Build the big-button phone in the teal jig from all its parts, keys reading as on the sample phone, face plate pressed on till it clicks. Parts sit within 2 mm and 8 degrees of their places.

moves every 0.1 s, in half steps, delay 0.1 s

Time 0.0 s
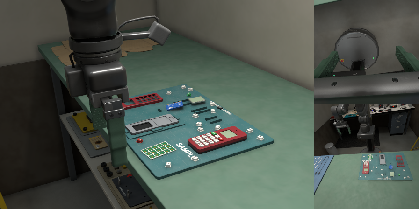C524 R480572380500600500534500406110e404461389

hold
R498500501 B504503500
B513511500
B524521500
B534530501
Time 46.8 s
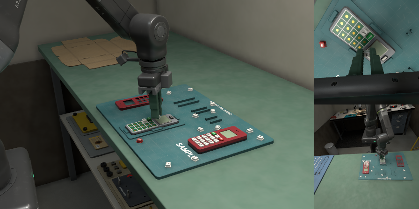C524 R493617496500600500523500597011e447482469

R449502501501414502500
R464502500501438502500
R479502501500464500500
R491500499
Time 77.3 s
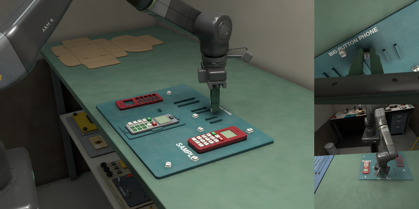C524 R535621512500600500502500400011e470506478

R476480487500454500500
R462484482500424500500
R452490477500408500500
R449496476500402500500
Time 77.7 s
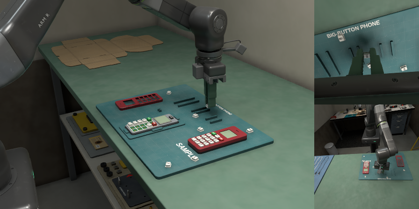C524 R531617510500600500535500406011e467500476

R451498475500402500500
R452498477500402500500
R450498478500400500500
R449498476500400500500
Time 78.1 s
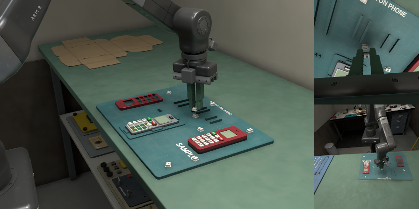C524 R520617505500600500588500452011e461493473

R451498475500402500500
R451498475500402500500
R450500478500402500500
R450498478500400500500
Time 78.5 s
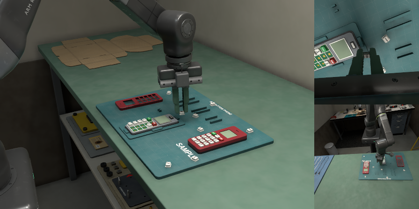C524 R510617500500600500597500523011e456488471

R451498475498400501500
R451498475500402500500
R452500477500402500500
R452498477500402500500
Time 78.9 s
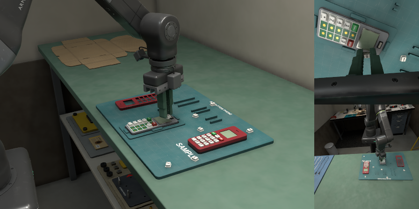C524 R499617495500600500557500582011e451483469

R451500475500402500500
R449500476500400500500
R457502479500414500500
R469502485500438500500
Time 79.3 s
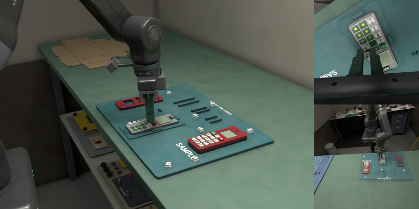C524 R489617491500600500487500599011e446480467

R481502490500464500500
hold
hold
hold
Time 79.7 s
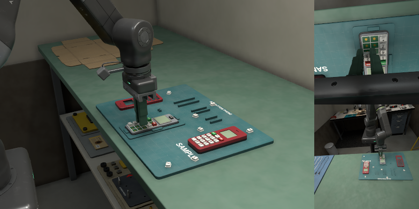C524 R485617489500600500458500591011e444478467

R499508498
R500514500
R500514500
hold
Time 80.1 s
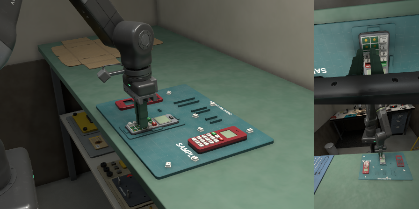C524 R485619489500600500458500591011e445479468

R497502499
R497502499
hold
R499500498
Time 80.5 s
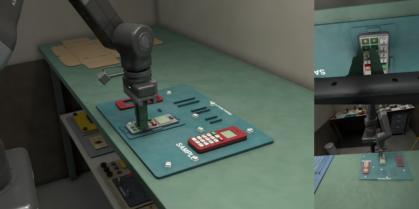C524 R485620489500600500458500591011e445480469

hold
hold
R499500498500500500510
R499500498500500500508
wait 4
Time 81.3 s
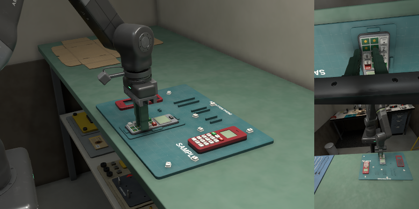C524 R485621489500600500458500591021e446480469

R499492498
R499484498
R502482489500502500500
R507488472500510500500
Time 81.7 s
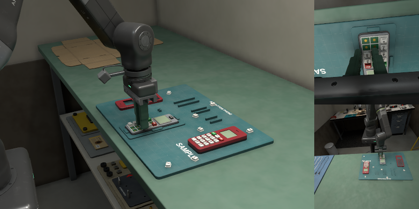C524 R485619489500600500458500591019e445480468

R517496445500522500500
R527498414500534500500
R535498394500540500500
R537498387500542500500
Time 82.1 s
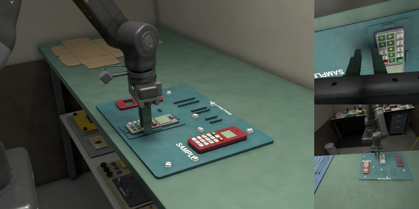C524 R488618478500600500472500596019e447478462

R535500388500542500500
R535502390500542500500
R530506405500538500500
R522510431497528499500
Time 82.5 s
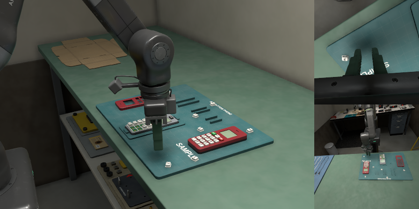C524 R496618455499600501503499600019e455477449

R511514460497516499500
R503520484
R499518496
R498510501
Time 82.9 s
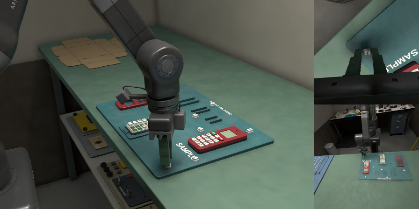C524 R500621445500600500517500598019e460479445

hold
hold
hold
R500498500500500500490
hold
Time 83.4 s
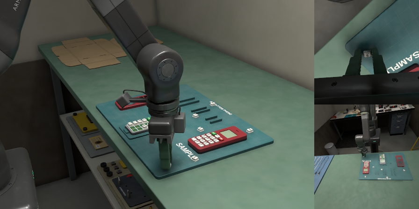C524 R500623445500600500517500599019e461480446

hold
hold
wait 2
R497494499500500500497
R497484499
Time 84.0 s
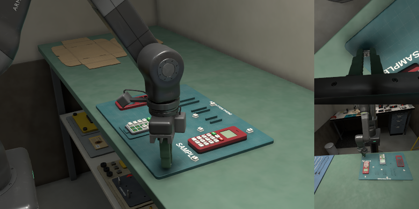C524 R500623445500600500517500599012e461480446

R494478508500496500500
R488476526500490500500
R478478552500480500500
R465484580500466500500
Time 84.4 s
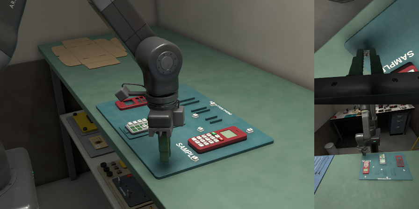C524 R499619447499600500514500599011e458477446

R457490600500458500500
R454496605502458499500
R454498605502458499500
R454502605500458500500
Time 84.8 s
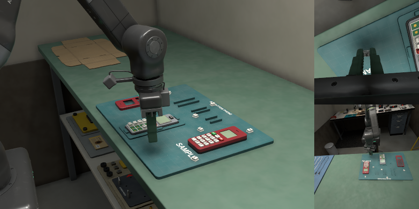C524 R491617467500600500486500599011e449476455

R462502592500462500500
R473504567503472501500
R485502535503484501500
R494500513
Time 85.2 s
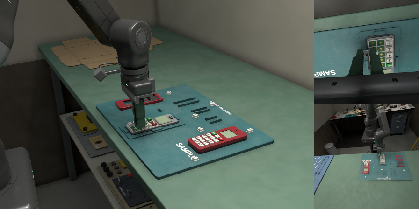C524 R483617486500600499460501592011e443477465

hold
hold
hold
hold
R499506498
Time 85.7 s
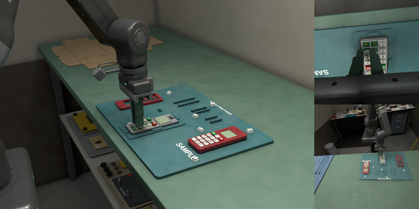C524 R482617488500600500458500591011e443478466

R500514500
R500514500
R499508498
R499504496
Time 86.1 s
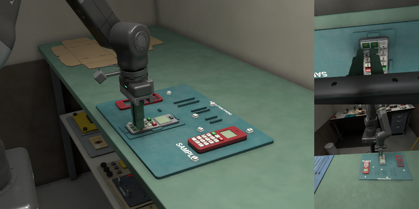C524 R482620488500600500458500591011e444479468

R499502498
hold
hold
hold
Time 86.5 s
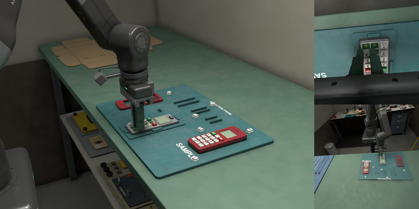C524 R482620488500600500458500591011e444480468

R499500498500500500508
hold
hold
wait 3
R497492499
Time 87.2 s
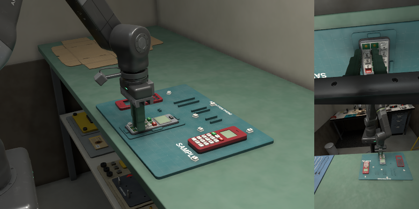C524 R482621488500600500458500591019e445480468

R497484499
R501482508500504500500
R509488526500510500500
R519496561500520500500
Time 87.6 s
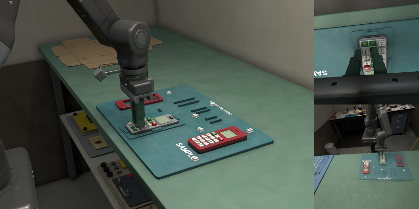C524 R483618489500600500460500592019e443479467

R530498596500532500500
R538498618500540500500
R540498624500542500500
R540500624502542499500
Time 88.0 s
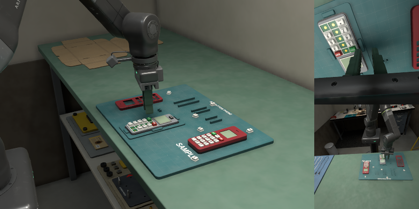C524 R490618510499600499483501599019e445484475

R540500624502542499500
R539500622502542499500
R539500622502542499500
R533504605502538499500
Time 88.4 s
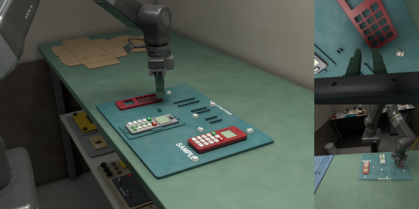C524 R498618537500600500515500599019e448496488

R525508576502528499500
R513512542502514499500
R505518515
R501518502500502500500
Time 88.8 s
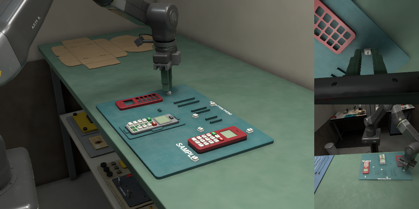C524 R503621552500600500531500595019e450507497

hold
hold
hold
hold
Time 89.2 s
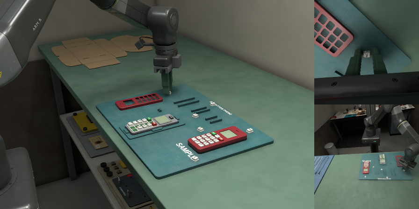C524 R503623552499600500532501595019e451509498

hold
R499498498502500499490
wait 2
R499498496
R499496496
